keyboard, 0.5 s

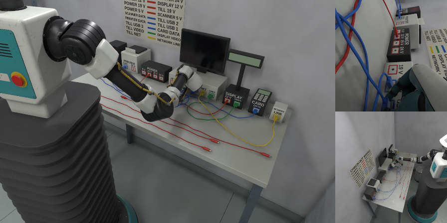R 119 655 1134, 33 72 61, -77 -16 62, 5, tips 10 31 125, 16 57 126, 7 45 63, -10 43 56, -22 42 51. Base. Camera 695, 2 59 81, 100 -3 0

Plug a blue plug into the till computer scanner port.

> d3 r1 w3 i1 q3 l2 x5 thumb 3 18 -11 index 4 -17 -12
